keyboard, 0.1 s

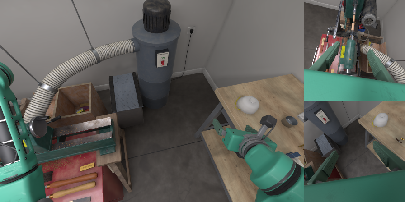R 288 464 192, 17 67 72, 97 0 -23, 104. L -579 425 209, -70 71 -9, -14 0 99, 80. Base. Camera 1625, 0 84 54, 100 0 0

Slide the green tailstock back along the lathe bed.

L> f7 q1 l1 x14
